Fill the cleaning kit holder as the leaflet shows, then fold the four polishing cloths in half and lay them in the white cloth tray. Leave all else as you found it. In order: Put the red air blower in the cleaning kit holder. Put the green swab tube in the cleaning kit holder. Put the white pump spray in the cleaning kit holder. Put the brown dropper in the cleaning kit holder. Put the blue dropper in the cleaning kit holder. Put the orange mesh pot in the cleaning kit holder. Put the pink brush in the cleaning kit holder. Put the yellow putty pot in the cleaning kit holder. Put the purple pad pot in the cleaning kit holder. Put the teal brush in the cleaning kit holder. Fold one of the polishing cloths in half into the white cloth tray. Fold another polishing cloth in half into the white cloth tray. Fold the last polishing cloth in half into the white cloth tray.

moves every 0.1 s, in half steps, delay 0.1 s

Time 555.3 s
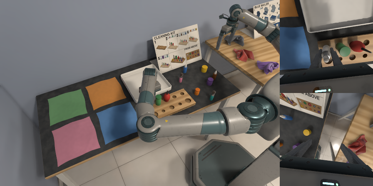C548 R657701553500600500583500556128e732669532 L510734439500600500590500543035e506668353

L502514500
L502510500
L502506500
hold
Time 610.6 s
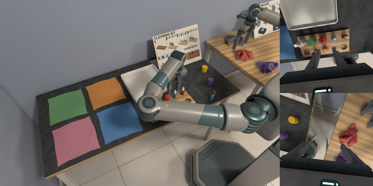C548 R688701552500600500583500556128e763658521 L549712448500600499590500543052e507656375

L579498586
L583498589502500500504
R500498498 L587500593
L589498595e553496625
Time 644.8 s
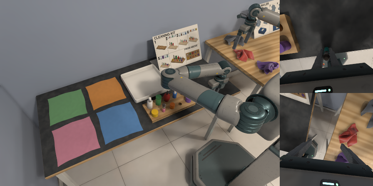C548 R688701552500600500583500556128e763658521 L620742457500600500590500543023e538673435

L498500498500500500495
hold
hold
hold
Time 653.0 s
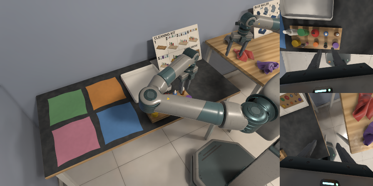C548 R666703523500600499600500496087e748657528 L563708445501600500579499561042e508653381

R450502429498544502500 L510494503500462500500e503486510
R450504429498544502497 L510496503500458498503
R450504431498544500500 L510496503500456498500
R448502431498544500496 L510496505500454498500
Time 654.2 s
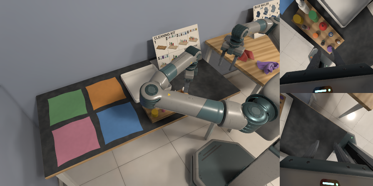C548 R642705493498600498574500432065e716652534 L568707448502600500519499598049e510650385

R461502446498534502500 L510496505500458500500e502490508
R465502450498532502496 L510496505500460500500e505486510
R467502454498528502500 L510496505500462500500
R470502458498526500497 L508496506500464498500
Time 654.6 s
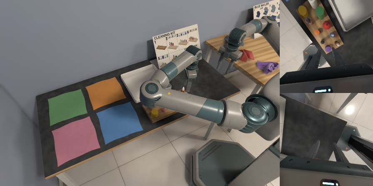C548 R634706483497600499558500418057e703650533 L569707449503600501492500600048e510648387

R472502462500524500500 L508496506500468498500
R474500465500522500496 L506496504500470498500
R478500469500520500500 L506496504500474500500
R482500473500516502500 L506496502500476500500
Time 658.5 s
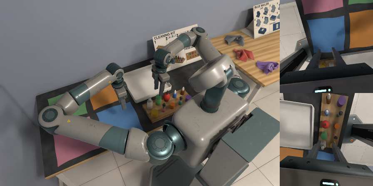C548 R517706439497600498541500409050e579648499 L462707414503600501459500591048e405646350

B517552502
B515547503
B513541502
B511534502
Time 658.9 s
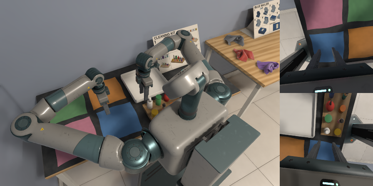C548 R498706433497600498542500409050e563648494 L444707408503600501458500591048e389646344

B508527501
B506519501
B504512500
hold
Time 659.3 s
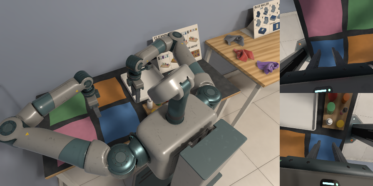C548 R488706429497600498542500409050e550648490 L433707404504600501458500591048e377646340

hold
hold
hold
hold
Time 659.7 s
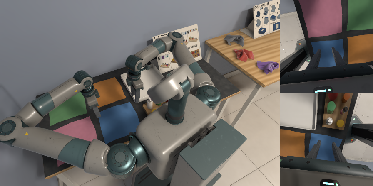C548 R488706429497600498542500409050e549648489 L433706404503600501458500591048e375646339

hold
hold
hold
R502504498 L504504500
R502512498 L502510500
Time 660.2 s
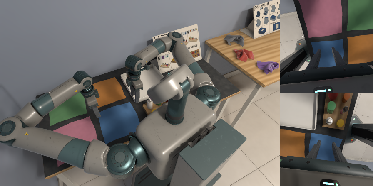C548 R487706429497600498542500409050e549648489 L433707404503600501458500591048e375646339

R500526496 L502524500
R498538494500502500500 L502538502500502500500
R498554494 L504554502
R496566492500504500500 L506566502500504500500
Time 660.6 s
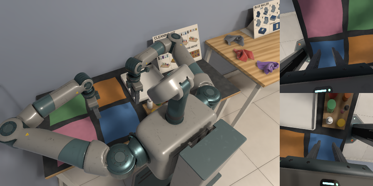C548 R487711428497600498541500409050e548651490 L433711404503600501458500591048e375648339

R496576492 L506576502
R493584490500504500500 L506584504500504500500
R493588488 L506588504e498552508
R493590488500504502500 L506590504500504500500
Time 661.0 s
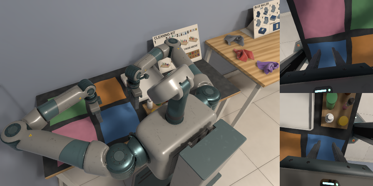C548 R486723427498600498540499408050e546659489 L433723404504600501460501592048e375656341

R493586490 L506586504
R495582490500504502500 L506580502502504500500
R496572492 L504570502
R496560492 L504560500
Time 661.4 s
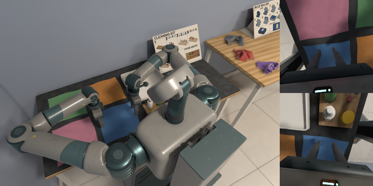C548 R484738426497600498538499407050e545671488 L434738405504600501462501592048e375666342

R498546494500502500500e498530496 L504546502500502502500
R498534496e498522496 L504534502
R500524498e500514498 L504524500
R500518498 L502518500
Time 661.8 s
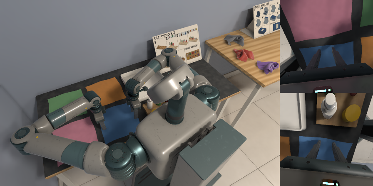C548 R484745425497600498537499407050e544675488 L434745405503600501463501593048e376669342

R502514498 L502514500502500500500
R502512498 L502512500
R502510500 L502510498
R502508500 L504506498
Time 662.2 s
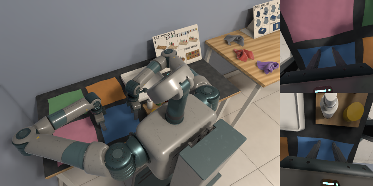C548 R484747425497600498537499407050e544677487 L434747406503600501463500593048e376671342

hold
hold
L502502500
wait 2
R502504500500500500495 L502502500500500500495
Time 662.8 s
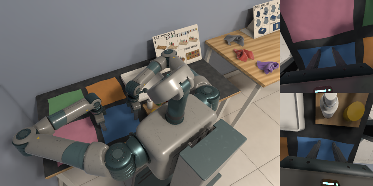C548 R484747425497600499537500407050e544677487 L435747406503600501463500593048e376672342

hold
R502504498500500500497
hold
R502504498500500500495 L502502498500500500495
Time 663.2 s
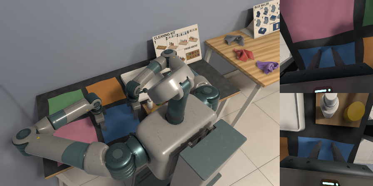C548 R484747425497600499537500407043e544677487 L435747406503600501463500593044e376672342

hold
R502504498498500500495 L502502498500500500495
hold
L502502500500500500497
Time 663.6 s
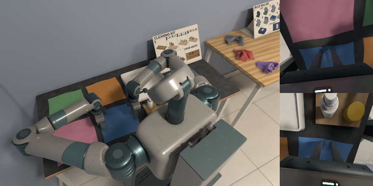C548 R484747425497600499537500407035e544677487 L435747405503600501463500593035e376672342

hold
R502504498500500500495 L502502500500500498495
hold
R502504498500500500497
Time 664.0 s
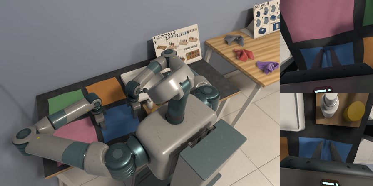C548 R484747425497600499537500407030e544677487 L435747406503600501463500593028e376672342

L502502498500500500500
R502504498500500500495 L502502498500500500495
hold
hold
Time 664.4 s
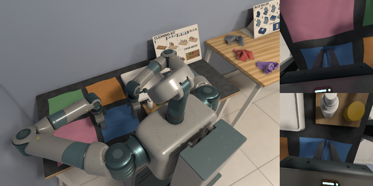C548 R484747425497600499537500407023e544677487 L435747406503600501463500593023e376672342

R502504498498500500495 L502502500500500500495
hold
hold
hold
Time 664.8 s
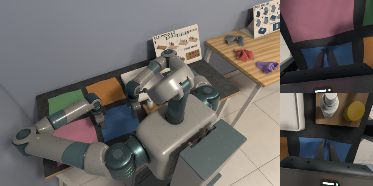C548 R483747425497600499537500407019e544677487 L435747406503600501463500593019e376672342

R502504500500500500495 L502502498500500500495
hold
R504504498500500500495 L502502500500500500495
Le500494504
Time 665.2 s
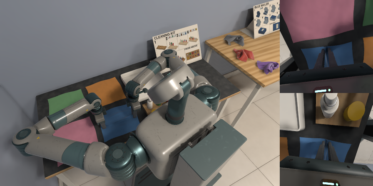C548 R483747425497600499537500407010e544677487 L435747405503600501463500593010e376672342

R504504498500500500497
hold
R502504498498500500505
hold
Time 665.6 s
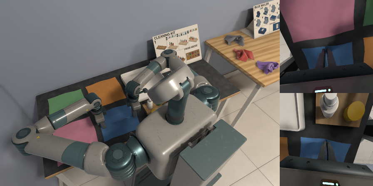C548 R483747425497600499537500407009e544677487 L435747405503600501463500593010e376671343

hold
R502504500500500500500
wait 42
R502504500500500500497 L500502500500500500497
L500502500500500500505
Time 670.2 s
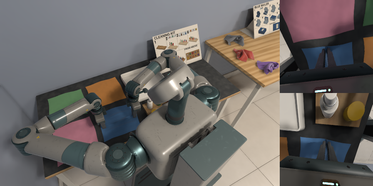C548 R484747425497600499537500407009e544677487 L435747405503600501463500593010e376671343

L500502502500500500505
R504504498500500500497 L500502502502500500505
L500502502502500500505
L500502500502500500505
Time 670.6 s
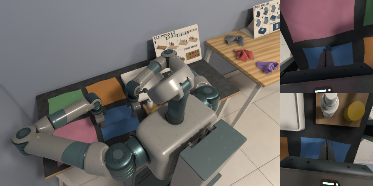C548 R483747425497600499537500407002e544677487 L435747405503600501463501593003e376671343

hold
hold
R504504498498500500505
hold
hold
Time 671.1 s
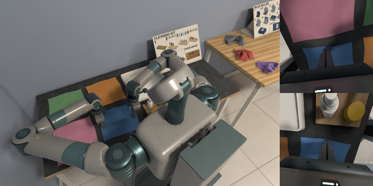C548 R483747425497600499537500407003e544677487 L435747405504600501463500593002e376671342

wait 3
R504500498 L500498500
R502494500 L500494502
R502484500 L500482502
R502472500 L500470502
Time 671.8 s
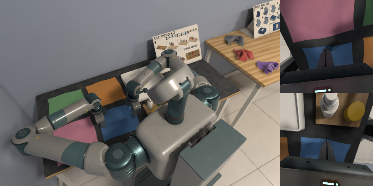C548 R483747425497600498537500407003e544677488 L435747406504600501463500593002e376671342

R502458502 L500456502
R500446502500500502500 L500448502500500498500
R500438504 L500438504
R498430504 L500432504
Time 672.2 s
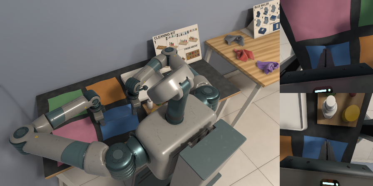C548 R483741426496600498537500407003e544674488 L434741406504600502463500593002e375668342

R498424504498500502500e506448506 L500424504500500498500
R498420504e508442508 L500420504502500498500
R500418504498500504500 L500416504
R500418504 L500418504502500498500
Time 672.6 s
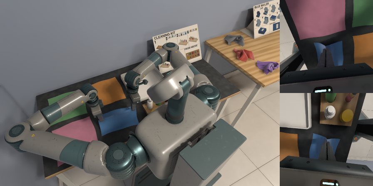C548 R483729427495600497537499407003e545666489 L434729407505600502463500593002e375661342

R498418504 L500418504
R498422504500500502500 L500422506500500496500
R498428502 L500428504
R500436502498500502500 L500434504
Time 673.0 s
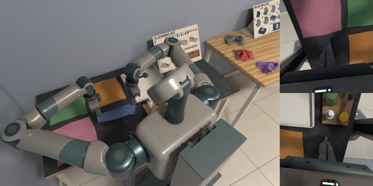C548 R482717427493600497537500407003e546657489 L434717408507600503463500593002e375654341

R500444502 L500444502500500498500
R500454502 L500452502
R500466502500500502500 L502466502e502480500
R502476500 L502476500e502484500
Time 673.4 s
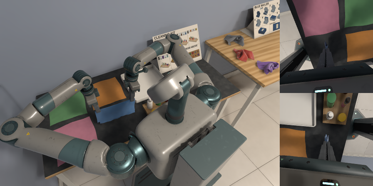C548 R482708428493600496537499407003e547651489 L433708408508600503463500593002e375650341

L502486500
R502492500
hold
hold
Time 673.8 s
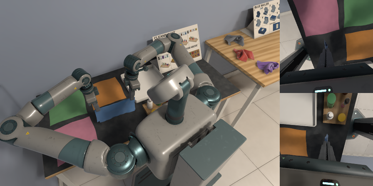C548 R482706428492600497537500407003e547650489 L433706408508600503463501593002e376647341

hold
hold
hold
hold
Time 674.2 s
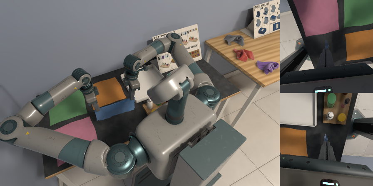C548 R482706428492600497537500407003e547650489 L433706408508600503463501593002e376647341

hold
hold
hold
hold
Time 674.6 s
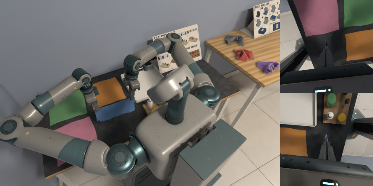C548 R482706428492600497537500407003e547650489 L433706408508600503463500593002e376647341

hold
hold
hold
hold
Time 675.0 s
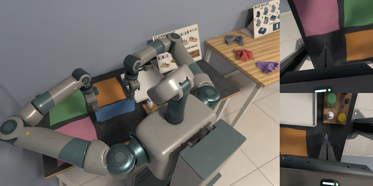C548 R482706428492600497537500407003e547650489 L433706408508600503463500593002e376647341

hold
hold
hold
hold
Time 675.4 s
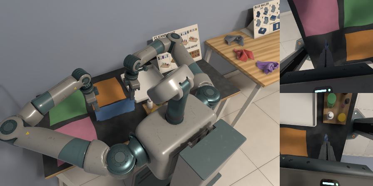C548 R482706428492600497537500407003e547650489 L433706408508600503463500593002e376647341

hold
hold
hold
hold
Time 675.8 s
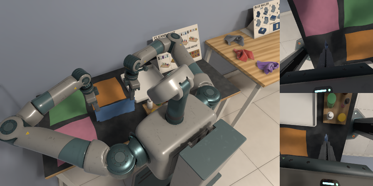C548 R482706428492600497537500407003e547650489 L433706408508600503463500593002e376647341

hold
hold
hold
hold
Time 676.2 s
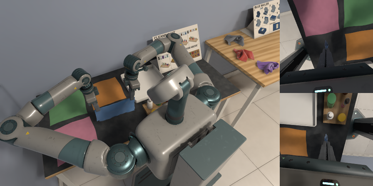C548 R482706428492600497537500407003e547650489 L433706408508600503463501593002e376647341

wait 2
R504498502 L502498502502500500500
R504498506 L504498508
R507498516502500500500 L507498516
R509498524 L509498524502500502500
R512498535504500502500 L512498533504500502500
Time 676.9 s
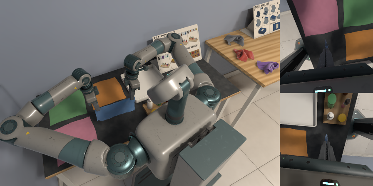C548 R482706429492600497537500407003e549650490 L434706410508600503463500593002e376648342

R514500543506500504500 L516500541506500502500
R517500553506498504500e551500511 L519500553506500502500
R520500563508498504500 L521498561508498504500
R522498573508498504500 L524498571508498504500
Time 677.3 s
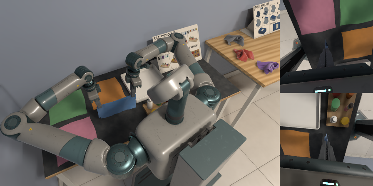C548 R484706435491600499537502407003e553650491 L436706416507600506463498593002e377648347

R525498581510498503500 L524500579510498503500
R527500589510500503500 L527500587510498503500
R529500597510500503500 L529500593510498505500
R530500602510498503500 L532500598512498505500
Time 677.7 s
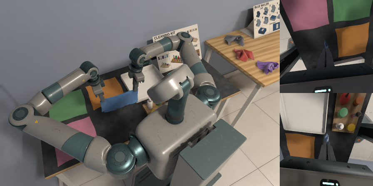C548 R488706449489599504538508408003e567651493 L440706429505599510462492592002e382647360

R532498608512498505500 L534500604512500505500e545494582
R532498612514498505500 L534498608514498505500
R532500614514498505500 L534498612514498505500
R535500618514498505500 L536498614514498505500
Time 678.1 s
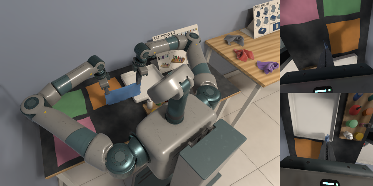C548 R493706467486599510539514409003e580653493 L445706446502599516461486591002e389646372

R535500620514498505500 L535500618514498505500
R535500622514498507500e578512492 L537500618514498507500
R535500622514498507500e572510490 L537500618514498507500
R535498620514498505500e564510490 L535500618516498507500
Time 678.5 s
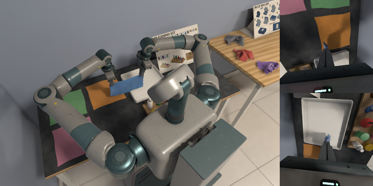C548 R498707486483597516539521411003e593655492 L450707465499597522461479590002e399646385

R533498620514498505500e555508489 L535500616516498505500
R533498616514500505500 L532498614514498505500
R532500612512500505500 L532500608514498505500
R530498608512498505500 L530496606514498505500
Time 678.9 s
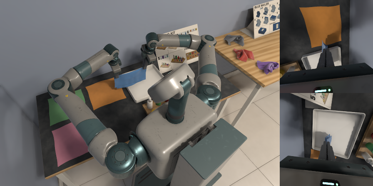C548 R503707505480595522539528413003e601656490 L456707484496596529460472587002e410648396

R530498604512498505500 L530498601514498505500
R527498597512498505500 L527498595512498505500
R525498591512500505500 L525498589512498505500
R523498581510500503500 L523498581510500505500
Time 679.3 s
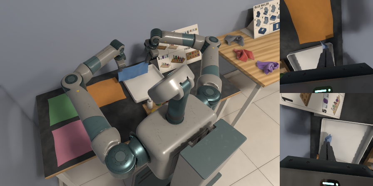C548 R508707520478594527539534415003e605658489 L460707498494594534460466585002e419648403

R522498575510500503500 L520498573510500505500
R520498565508498504500 L520498563510500503500
R517498557508498504500 L517496553508498504500
R513496547 L513496545
